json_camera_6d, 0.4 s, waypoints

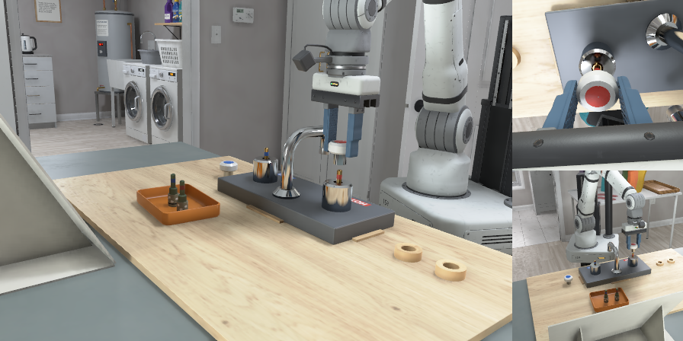R 143 -40 822, -2 97 26, -59 -22 78, 41. Camera 1117, 3 -97 -26
{"arm": {"position": [0.143, -0.040, 0.822], "rotation": [-0.808, 0.137, -0.573, -0.589, -0.222, 0.777], "gripper": 0.041}}

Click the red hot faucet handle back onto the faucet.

{"arm": {"position": [0.143, -0.012, 0.828], "rotation": [-0.808, 0.137, -0.573, -0.589, -0.222, 0.777], "gripper": 0.031}}
